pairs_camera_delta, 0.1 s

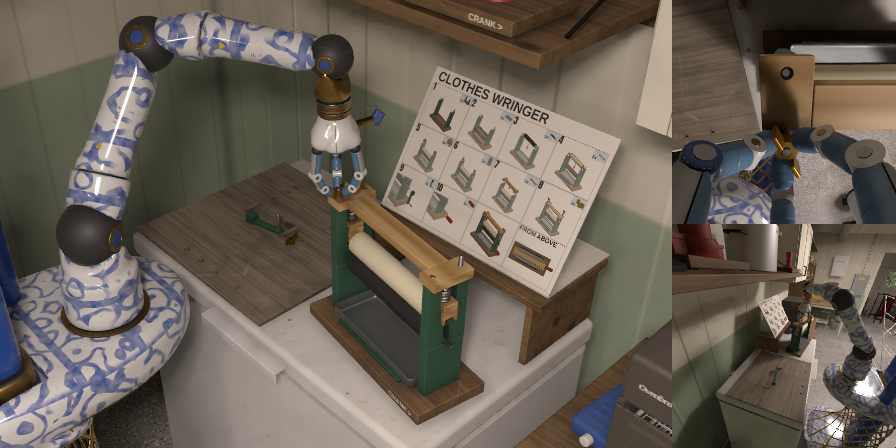R 4 -66 1557, 4 83 56, 4 56 -83, 12, tips 0 -13 146, 14 7 146, -13 6 146. Base. Camera 1121, -1 -83 -56

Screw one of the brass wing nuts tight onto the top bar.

position x=+0 y=-2 z=-5 rotation rx=+0.1 ry=+0.0 rz=-0.1 grip=-12 thumb thumb_x=+0 thumb_y=+2 thumb_z=-1 index index_x=-4 index_y=-2 index_z=-2 middle middle_x=+4 middle_y=-2 middle_z=-2 | base forward=+0 left=+0 turn_left=+0.0
